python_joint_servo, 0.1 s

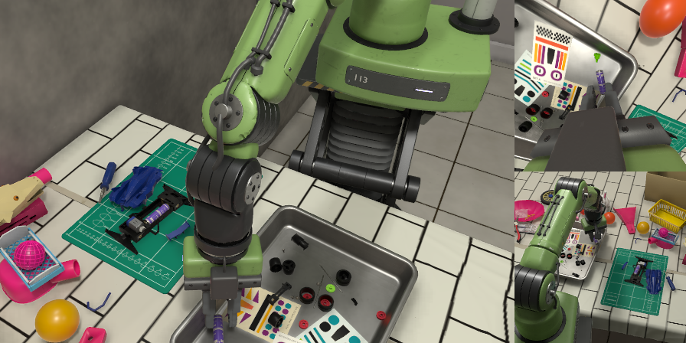R joints 13 73 -3 69 -6 27 -35, 551 -117 40, 18 1 -98, 41 -91 7, 20. Torso joints 207. Camera 863 32 630, -69 -22 -69, -32 95 1
arm.servo_j([0.230, 1.280, -0.048, 1.203, -0.112, 0.476, -0.610])
arm.gripper.move(0.020)
torso.move(0.207)

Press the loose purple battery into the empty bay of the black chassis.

arm.servo_j([0.230, 1.278, -0.048, 1.205, -0.112, 0.476, -0.610])
